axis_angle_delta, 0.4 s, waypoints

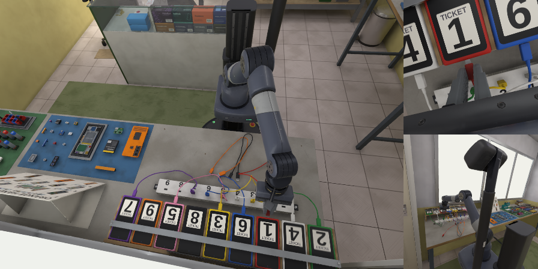R 686 152 113, 35 -1 -94, -3 -100 0, 12. Base. Camera 890 9 908, -52 -14 -84, -14 99 -8

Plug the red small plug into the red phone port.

position: 1.2 0.0 -0.1; rotation: -0.27 0.96 0.02 0.2; gripper: 0.0
base: 0.0 0.0 0.0
